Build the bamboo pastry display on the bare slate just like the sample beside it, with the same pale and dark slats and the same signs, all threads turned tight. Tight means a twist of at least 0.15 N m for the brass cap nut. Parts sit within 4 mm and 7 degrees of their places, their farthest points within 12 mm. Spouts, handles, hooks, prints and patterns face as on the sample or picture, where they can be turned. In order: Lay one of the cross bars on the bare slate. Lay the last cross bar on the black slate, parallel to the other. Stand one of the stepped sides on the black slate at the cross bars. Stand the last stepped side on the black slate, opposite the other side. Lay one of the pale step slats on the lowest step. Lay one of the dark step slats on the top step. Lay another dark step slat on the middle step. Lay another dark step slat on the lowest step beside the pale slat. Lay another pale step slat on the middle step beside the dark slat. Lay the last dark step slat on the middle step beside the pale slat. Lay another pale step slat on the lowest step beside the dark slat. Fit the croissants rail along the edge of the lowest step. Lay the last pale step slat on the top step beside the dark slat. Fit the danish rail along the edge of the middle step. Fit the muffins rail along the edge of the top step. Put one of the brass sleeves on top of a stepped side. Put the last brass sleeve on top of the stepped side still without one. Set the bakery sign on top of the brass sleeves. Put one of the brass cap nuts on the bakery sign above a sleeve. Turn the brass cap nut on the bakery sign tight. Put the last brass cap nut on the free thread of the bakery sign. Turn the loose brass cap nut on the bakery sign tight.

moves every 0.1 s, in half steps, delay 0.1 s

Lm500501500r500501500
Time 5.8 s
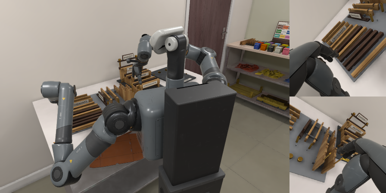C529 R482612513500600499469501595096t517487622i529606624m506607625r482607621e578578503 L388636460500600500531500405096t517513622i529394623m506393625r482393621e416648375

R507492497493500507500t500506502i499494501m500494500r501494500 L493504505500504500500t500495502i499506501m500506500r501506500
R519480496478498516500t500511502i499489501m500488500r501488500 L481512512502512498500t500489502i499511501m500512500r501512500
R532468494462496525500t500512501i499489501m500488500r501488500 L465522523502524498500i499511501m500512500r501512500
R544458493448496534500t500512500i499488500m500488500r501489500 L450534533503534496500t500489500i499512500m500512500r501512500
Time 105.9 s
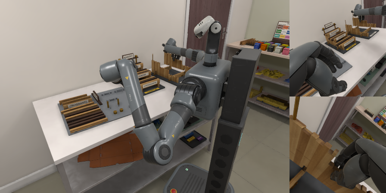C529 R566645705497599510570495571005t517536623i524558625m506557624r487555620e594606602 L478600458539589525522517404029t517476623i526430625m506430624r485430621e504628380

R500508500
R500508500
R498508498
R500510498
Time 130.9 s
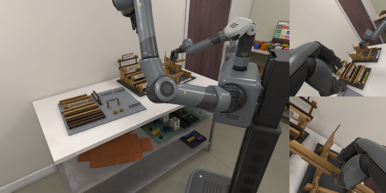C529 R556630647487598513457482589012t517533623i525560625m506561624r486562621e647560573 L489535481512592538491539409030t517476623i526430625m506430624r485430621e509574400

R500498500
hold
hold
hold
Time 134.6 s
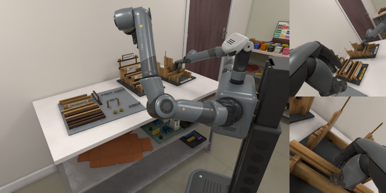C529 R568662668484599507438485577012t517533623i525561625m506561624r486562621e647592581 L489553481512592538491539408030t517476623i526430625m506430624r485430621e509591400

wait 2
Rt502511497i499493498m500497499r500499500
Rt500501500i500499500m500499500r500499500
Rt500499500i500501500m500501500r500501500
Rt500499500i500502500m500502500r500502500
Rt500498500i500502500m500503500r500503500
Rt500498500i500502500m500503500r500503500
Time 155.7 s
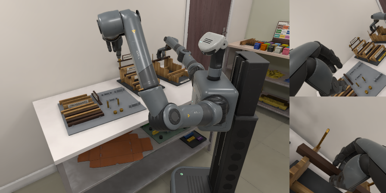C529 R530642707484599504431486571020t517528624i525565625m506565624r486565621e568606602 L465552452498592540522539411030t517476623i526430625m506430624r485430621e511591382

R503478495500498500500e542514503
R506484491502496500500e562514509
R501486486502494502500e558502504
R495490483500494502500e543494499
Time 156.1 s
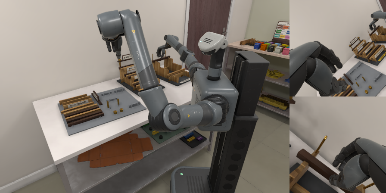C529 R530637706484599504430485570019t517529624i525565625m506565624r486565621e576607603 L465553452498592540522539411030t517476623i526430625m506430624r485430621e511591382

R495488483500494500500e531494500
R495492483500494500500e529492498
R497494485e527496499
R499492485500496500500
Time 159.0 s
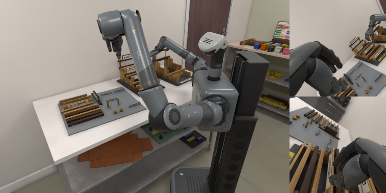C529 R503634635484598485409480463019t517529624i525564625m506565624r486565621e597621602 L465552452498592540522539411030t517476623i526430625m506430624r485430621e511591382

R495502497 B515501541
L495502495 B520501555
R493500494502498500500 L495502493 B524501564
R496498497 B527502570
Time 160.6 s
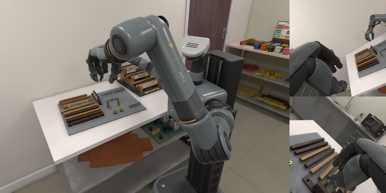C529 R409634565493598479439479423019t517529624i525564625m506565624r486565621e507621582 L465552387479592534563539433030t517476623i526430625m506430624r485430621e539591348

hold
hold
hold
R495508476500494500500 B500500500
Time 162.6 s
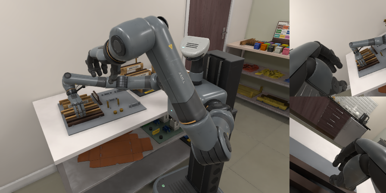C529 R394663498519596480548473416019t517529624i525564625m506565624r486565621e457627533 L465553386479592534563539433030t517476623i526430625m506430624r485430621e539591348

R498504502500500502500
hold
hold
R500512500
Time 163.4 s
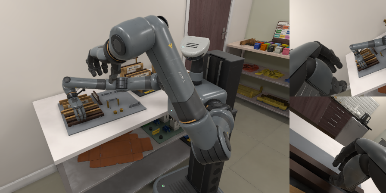C529 R393669498518596480548473417019t517529624i525564625m506565624r486565621e456628531 L465552387479592534563539433030t517476623i526430625m506430624r485430621e539591348

R506510493
R503508495
R503508495
R503506495
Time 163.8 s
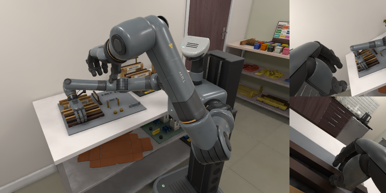C529 R394671497518596480548473417019t517529624i525564625m506565624r486565621e457630531 L465552387479592534563539433030t517476623i526430625m506430624r485430621e539591348

hold
hold
Rt500503500i500498500m500498500r500496500
Rt500505500i500496500m500496500r501494500
Rt500505500i500496500m500496500
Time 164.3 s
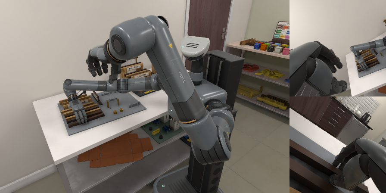C529 R394672496518596480548474417018t517530624i525564625m506564624r486565621e457631532 L465552387479592534563539433030t517476623i526430625m506430624r485430621e539591348

Rt500500499i500495500m500495500r500500499
Rt501506498i500498499m500500499r500497499
Rt501515496i500495498m500498499
Rt502523493i499492497m500497498r500497499
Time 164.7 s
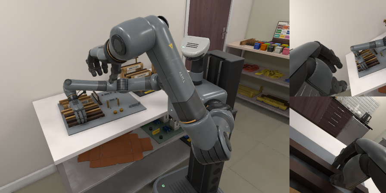C529 R394672496518596480548474417014t517530624i525561625m506561624r486561621e457631532 L465552387479592534563539433030t517476623i526430625m506430624r485430621e539591348

Rt502523492i499490496m500495498r500496499
Ri499488496
Rm500494498
hold
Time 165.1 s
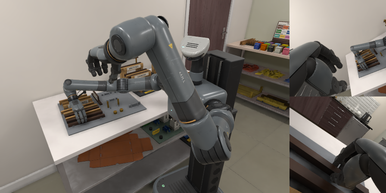C529 R394672496518596480548473417012t517533623i525562624m506561624r486561621e457631532 L465552387479592534563539433030t517476623i526430625m506430624r485430621e539591348

hold
R500482502
R499460506500504500500
R498436528502522502500
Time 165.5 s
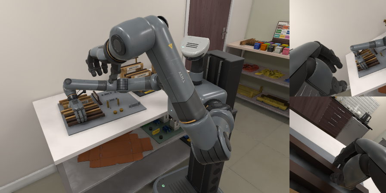C529 R394669497518596480548473416012t517533624i525561624m506561624r486561621e457631532 L465553387479592534563539433030t517476623i526430625m506430624r485430621e539591348

R499424555502542500500
R501420584502562500500
R500426598502574500500e581478625
R500432602502578500500e592458619
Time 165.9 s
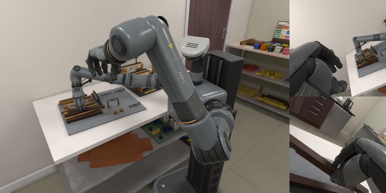C529 R393656507512597478523476406012t517533624i525561624m506561624r486560621e465629549 L465553387479592534563539433030t517476623i526430625m506430624r485430621e539591348

R500438598502578500500e596446601
R500442592502574500500
R500450580504564501500e578452557
R500464559502548500500e552478533 Le500502500
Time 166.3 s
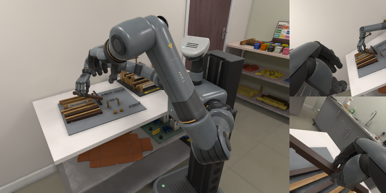C529 R393642530497597477462478410012t517533624i525561624m506561624r486560621e485619571 L465552387479592534563539433030t517476623i526430625m506430624r485430621e539591348

R500478541500532498500
R498490522500516498500
hold
hold
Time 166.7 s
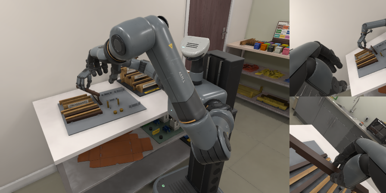C529 R392638537493598479444479420012t517533624i525561624m506561624r486560621e493615576 L465552387479592534563539433030t517476623i526430625m506430624r485430621e539591348

hold
R502498500
hold
B498500497
B491500488
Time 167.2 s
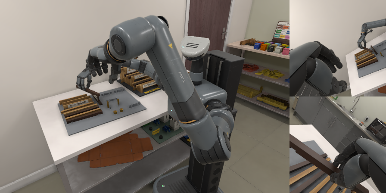C529 R393637537493598480445479419012t517533624i525561624m506561624r486560621e493615576 L465552387479592534563539433030t517476623i526430625m506430624r485430621e539591348

Rt501520493m500495498r500496498 B482500475
R505498505500502502500 B472501461
R507498507 L508494510 B464502450
R507498507 L505496507 B456502441
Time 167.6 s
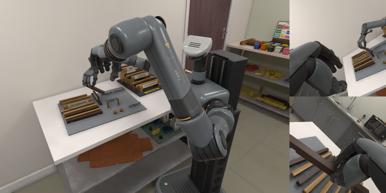C529 R403638551492598481439480423012t517533624i525561624m506561624r486560621e506615583 L465553396482592536558539429030t517476623i526430625m506430624r485430621e537591353

L503498505 B451503435
B447503430
B444504425
R502498500 B442504424
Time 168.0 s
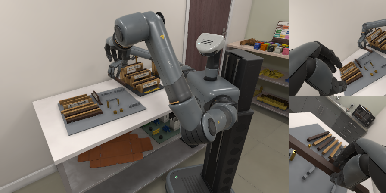C529 R443638589488598482425479437012t517533624i525561624m506561624r486560621e550616600 L473553425489592538543539419030t517476623i526430625m506430624r485430621e535591368

R502498500 B442504424
B445504428
B449503434
B454503440
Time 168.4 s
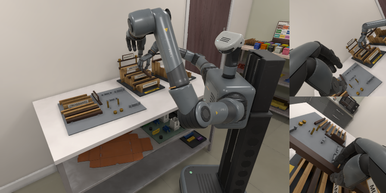C529 R490638619484598485414479453012t517533624i525561624m506561624r486560621e603616608 L487552452496592540526539412030t517476623i526430625m506430624r485430621e536591386

B461502449
R496500497 B469502459
B478501472
R493500496 L493504496 B487501484
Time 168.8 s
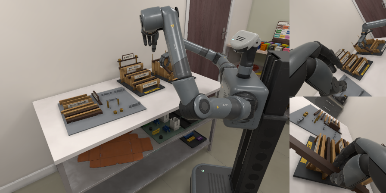C529 R539637637481598488407479470012t517533624i525561624m506561624r486560621e642616606 L505552474504592540509539408030t517476623i526430625m506430624r485430621e539591398

R491500496 L493504494
L493502494
hold
hold
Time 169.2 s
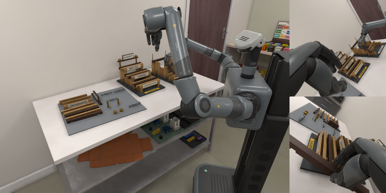C529 R545637638481598489406479472012t517533624i525561624m506561624r486560621e648616606 L507553476505592540507539408030t517476623i526430625m506430624r485430621e541591399

Rr500498499
hold
hold
hold
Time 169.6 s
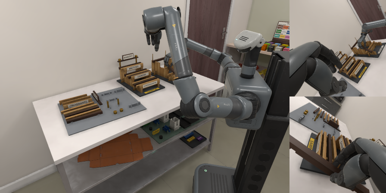C529 R546637639482598489406479473012t517533624i525561624m506561624r486560621e648615606 L508552476505592540507539408030t517476623i526430625m506430624r485430621e540591399

hold
hold
R503496523500514500500
R508494553500532498500
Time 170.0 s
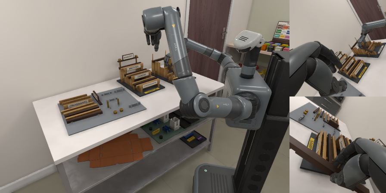C529 R546638639482598489406479473012t517533624i525561624m506561624r486561621e648615606 L507552476505592540506539408030t517476623i526430625m506430624r485430621e540591400

R511490588500552498500
R514488613500568498500e502462498
R513488625498574498500e491446496
R514492630498576498500e476458499
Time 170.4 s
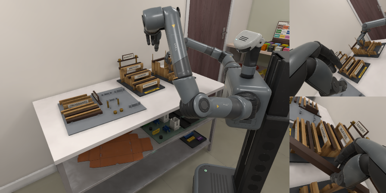C529 R548636657481598495402481508012t517533624i525561624m506561624r486561621e649611605 L507552476505592540506539408030t517476623i526430625m506430624r485430621e540591400

R515498628500576498500e464498505
R514512621500572498500e451534510
R509536598500558498500
R504550572500542498500
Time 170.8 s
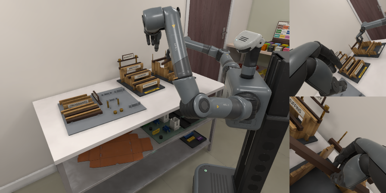C529 R551636684483599504421484559012t517533624i525561624m506561624r486561621e641609606 L507552476505592540506539408030t517476623i526430625m506430624r485430621e540591400

R502550541500526498500
R501540516502512500500
R501524504502504500500
hold
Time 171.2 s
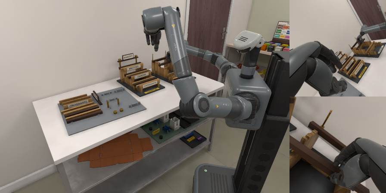C529 R552646694486599507435485574012t517533624i525561624m506561624r486561621e635616607 L507553476505592540506539408030t517476623i526430625m506430624r485430621e540591400

hold
hold
hold
R500508500498500500500
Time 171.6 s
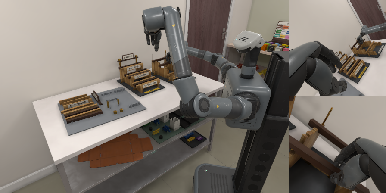C529 R552647695486599507435485575012t517533624i525561624m506561624r486561621e635616607 L507552476505592540506539408030t517476623i526430625m506430624r485430621e540591400

R500518500496500501500
R498524500
R500522500
R502512498
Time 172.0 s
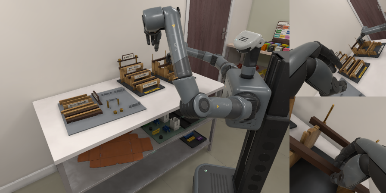C529 R552651695485599506435486575012t517533624i525561624m506561624r486561621e634618607 L507552476505592540506539408030t517476623i526430625m506430624r485430621e540591400

hold
R500500500
hold
hold
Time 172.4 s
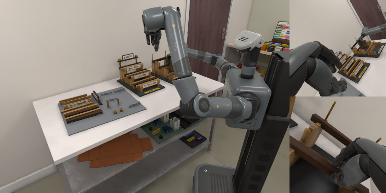C529 R552652694485599506435486575012t517533624i525561624m506561624r486561621e635618607 L507552476505592540506539408030t517476623i526430625m506430624r485430621e540591400

Rt501516495i499491497m500497499r500498500
Rt500505499i500497499m500499500r500499500
Rt500499500i500501500m500501500r500501500
Rt500499500m500501500
Rt500499500i500502500m500502500r500502500
Rt500498500i500502500m500503500r500503500
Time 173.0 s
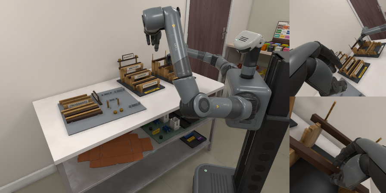C529 R552652694485599506435486575015t517531624i525563625m506562624r486562621e635618607 L507552476505592540506539408030t517476623i526430625m506430624r485430621e540591400

Ri500502500
Rm500501500
R500496500t500499500
R500482498
R501466494i500499500
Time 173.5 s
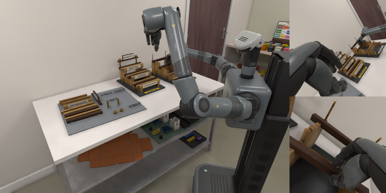C529 R552652695485599506435486575019t517529624i525565625m506565624r486565621e635618607 L507552476505592540506539408030t517476623i526430625m506430624r485430621e540591400

R506452469502508502500e544450497
R508450440502516502500e571392484
R506464422502518500500e555338462
R502484419500518500500e515332446
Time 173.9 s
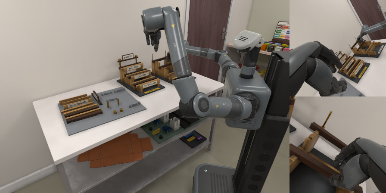C529 R553644689485599508440485579019t517529624i525564625m506565624r486565621e643606606 L507553477505592539506539408030t517476623i526430625m506430624r485430621e540591400

R503498425500520500500e494364440
R502496431500524502500e489402445
R495492434500538502500e485434456
R485486442504548503500e480466478
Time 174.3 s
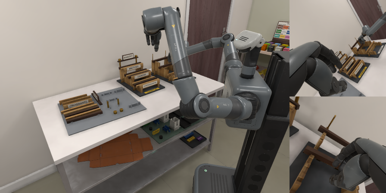C529 R555641673486598512454483587019t517529624i525564625m506565624r486565621e644576594 L507553476505592540507539408030t517476623i526430625m506430624r485430621e540591400

R477486465504544501500e477498501
R476490487502532500500
R487496502500516500500
hold
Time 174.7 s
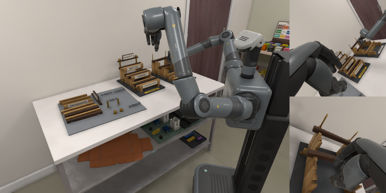C529 R551639665491598518483480596019t517529624i525564625m506565624r486565621e639573592 L507552476505592540507539408030t517476623i526430625m506430624r485430621e540591399

R500498500
hold
hold
hold
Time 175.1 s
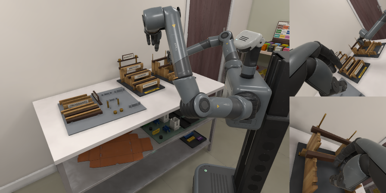C529 R551638666491598519484480597019t517529624i525564625m506565624r486565621e638574592 L508552476505592540506539408030t517476623i526430625m506430624r485430621e540591400

hold
B501500503
B503500511
B506500522
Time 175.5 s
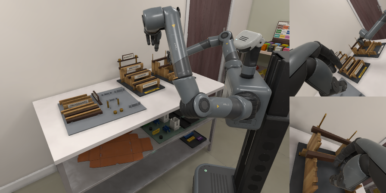C529 R551639666491598518484480597019t517529624i525564625m506565624r486565621e638574592 L507552476505592540506539408030t517476623i526430625m506430624r485430621e540591399

R496498497 B509500533
R495498497 L495502495 B511500540
B513500547
R498500498 B515501555
